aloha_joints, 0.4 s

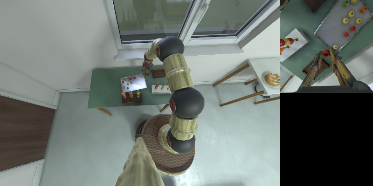R joints -22 37 35 74 0 32 46, 620 236 151, 2 1 -100, 41 91 2, 28. Torso joints 378. Base. Camera 35 205 1083, 35 6 -93, 18 -98 0
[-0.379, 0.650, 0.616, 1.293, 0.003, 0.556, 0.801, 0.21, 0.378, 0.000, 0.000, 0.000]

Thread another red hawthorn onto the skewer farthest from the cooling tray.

[-0.261, 0.459, 0.646, 1.460, -0.010, 0.563, 0.632, 0.18, 0.378, 0.000, 0.000, 0.000]
